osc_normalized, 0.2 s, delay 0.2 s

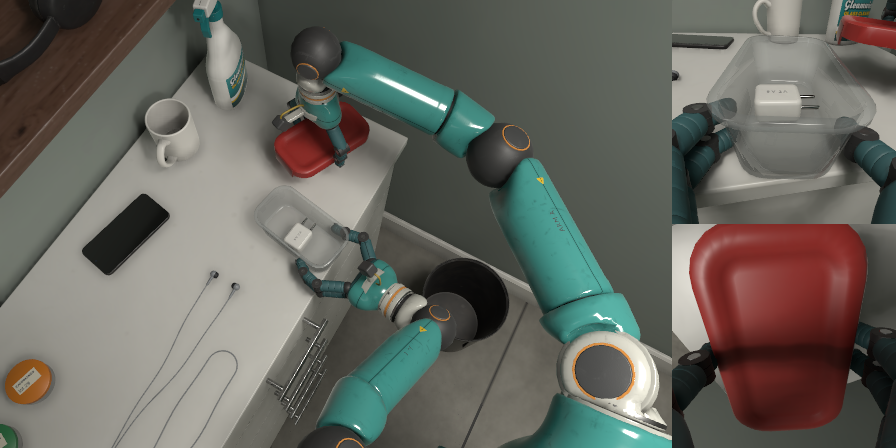R 599 -446 71, -1 -3 -100, 92 -39 0, 91, tips 0 -55 146, 12 54 147, -12 54 147. L 501 -278 24, 96 -18 -21, -19 -98 0, 71, tips 0 47 146, 12 -42 147, -12 -40 147. Camera 319 23 962, 18 -35 -92, -87 -49 2

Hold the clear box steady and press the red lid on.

[-0.021, 0.079, 0.079, -0.014, 0.005, -0.203, -0.21, 0.000, 0.000, 0.000, 0.000, 0.000, 0.000, 0.000, 0.000, 0.000, 0.000, 0.000, 0.000, 0.000, 0.000, 0.000, 0.11, 0.000, 0.000, 0.000, 0.000, 0.000, 0.000, 0.000, 0.000, 0.000]
